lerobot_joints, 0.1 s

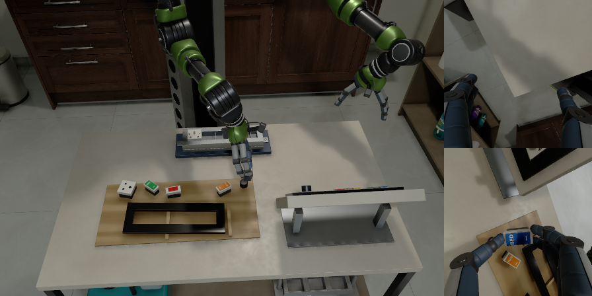R joints 8 13 83 21 -93 31, 630 -264 918, 57 -10 -81, 56 -67 48, 40, tips 0 -29 145, 12 28 147, -12 28 147. L joints -1 48 33 22 -115 35, 657 171 958, 0 0 -100, -86 -51 0, 126, tips 0 75 145, 12 -74 147, -12 -74 147. Torso joints 757. Base. Camera 1206 -717 1762, -59 37 -72, 55 83 -2
{"right_j1.pos": 8.4, "right_j2.pos": 12.6, "right_j3.pos": 82.7, "right_j4.pos": 21.2, "right_j5.pos": -93.3, "right_j6.pos": 30.7, "right_grip.pos": 32, "right_thumb_x.pos": 0.0, "right_thumb_y.pos": -28.6, "right_thumb_z.pos": 144.6, "right_index_x.pos": 11.5, "right_index_y.pos": 28.2, "right_index_z.pos": 146.5, "right_middle_x.pos": -11.5, "right_middle_y.pos": 28.4, "right_middle_z.pos": 146.5, "left_j1.pos": -1.2, "left_j2.pos": 47.7, "left_j3.pos": 33.3, "left_j4.pos": 21.8, "left_j5.pos": -114.6, "left_j6.pos": 34.9, "left_grip.pos": 100, "left_thumb_x.pos": 0.0, "left_thumb_y.pos": 75.2, "left_thumb_z.pos": 145.4, "left_index_x.pos": 11.5, "left_index_y.pos": -74.1, "left_index_z.pos": 146.5, "left_middle_x.pos": -11.5, "left_middle_y.pos": -74.1, "left_middle_z.pos": 146.5, "t1.pos": 756.6, "forward.pos": 0.0, "left.pos": 0.0, "turn_left.pos": 0.0}

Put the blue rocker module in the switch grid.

{"right_j1.pos": 4.4, "right_j2.pos": 11.7, "right_j3.pos": 85.4, "right_j4.pos": 8.3, "right_j5.pos": -101.8, "right_j6.pos": 9.8, "right_grip.pos": 20, "right_thumb_x.pos": 0.0, "right_thumb_y.pos": -6.5, "right_thumb_z.pos": 137.1, "right_index_x.pos": 11.5, "right_index_y.pos": 8.3, "right_index_z.pos": 140.0, "right_middle_x.pos": -11.5, "right_middle_y.pos": 8.5, "right_middle_z.pos": 140.6, "left_j1.pos": -1.2, "left_j2.pos": 47.6, "left_j3.pos": 33.5, "left_j4.pos": 21.8, "left_j5.pos": -114.7, "left_j6.pos": 34.9, "left_grip.pos": 100, "left_thumb_x.pos": 0.0, "left_thumb_y.pos": 75.2, "left_thumb_z.pos": 145.4, "left_index_x.pos": 11.5, "left_index_y.pos": -74.1, "left_index_z.pos": 146.5, "left_middle_x.pos": -11.5, "left_middle_y.pos": -74.1, "left_middle_z.pos": 146.5, "t1.pos": 756.6, "forward.pos": 0.0, "left.pos": 0.1, "turn_left.pos": 0.0}
